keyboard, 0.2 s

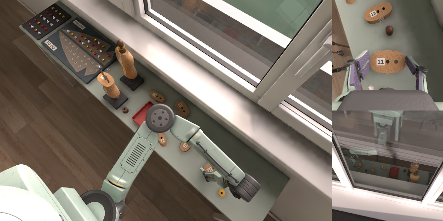R 191 949 134, -23 89 39, 88 2 48, 89. Base. Camera 1006, -2 92 40, 100 2 0

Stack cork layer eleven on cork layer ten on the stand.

> d2 r13 s2 x4
